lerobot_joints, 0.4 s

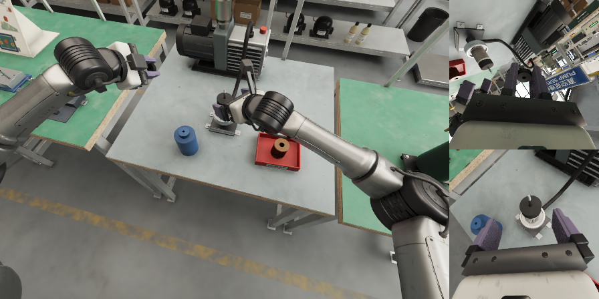R joints 71 18 -76 94 -133 48 31, 606 90 184, 53 64 -55, 77 -64 0, 94. L joints 60 62 -48 112 -122 61 155, 601 322 261, 76 -23 -60, 64 42 65, 24. Torso joints 291. Camera 222 15 621, 45 11 -88, 25 -97 0
{"right_j1.pos": 71.4, "right_j2.pos": 17.7, "right_j3.pos": -76.2, "right_j4.pos": 94.0, "right_j5.pos": -133.1, "right_j6.pos": 47.7, "right_j7.pos": 31.4, "right_grip.pos": 100, "left_j1.pos": 59.8, "left_j2.pos": 61.7, "left_j3.pos": -48.3, "left_j4.pos": 111.5, "left_j5.pos": -122.3, "left_j6.pos": 60.8, "left_j7.pos": 155.3, "left_grip.pos": 26, "t1.pos": 291.0}

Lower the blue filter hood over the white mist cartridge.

{"right_j1.pos": 67.1, "right_j2.pos": 14.6, "right_j3.pos": -77.6, "right_j4.pos": 100.4, "right_j5.pos": -138.6, "right_j6.pos": 48.7, "right_j7.pos": 33.2, "right_grip.pos": 100, "left_j1.pos": 59.8, "left_j2.pos": 61.7, "left_j3.pos": -48.4, "left_j4.pos": 111.5, "left_j5.pos": -122.4, "left_j6.pos": 60.9, "left_j7.pos": 155.4, "left_grip.pos": 0, "t1.pos": 291.0}
